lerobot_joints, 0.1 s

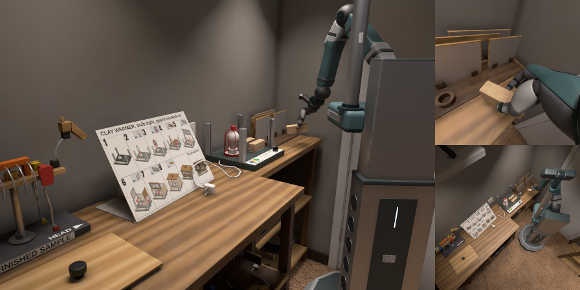R joints -28 37 130 -25 41, 471 255 108, -6 41 -91, 99 -7 -10, 17, tips 15 23 124, 15 68 125, 7 44 65. Torso joints 778. Base. Camera -1246 591 471, 96 5 -27, 6 -100 0
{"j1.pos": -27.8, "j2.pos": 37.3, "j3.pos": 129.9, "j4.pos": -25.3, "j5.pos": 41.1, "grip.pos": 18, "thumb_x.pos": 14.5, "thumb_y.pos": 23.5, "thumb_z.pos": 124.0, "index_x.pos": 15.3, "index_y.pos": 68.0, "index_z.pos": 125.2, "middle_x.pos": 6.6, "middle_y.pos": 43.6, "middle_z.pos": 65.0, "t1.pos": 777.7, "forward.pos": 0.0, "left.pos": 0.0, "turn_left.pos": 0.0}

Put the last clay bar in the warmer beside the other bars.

{"j1.pos": -32.9, "j2.pos": 32.5, "j3.pos": 134.1, "j4.pos": -22.2, "j5.pos": 30.8, "grip.pos": 2, "thumb_x.pos": 15.8, "thumb_y.pos": 37.7, "thumb_z.pos": 120.5, "index_x.pos": 17.0, "index_y.pos": 53.1, "index_z.pos": 121.1, "middle_x.pos": 6.6, "middle_y.pos": 44.4, "middle_z.pos": 63.1, "t1.pos": 777.8, "forward.pos": 0.1, "left.pos": 0.0, "turn_left.pos": 0.0}
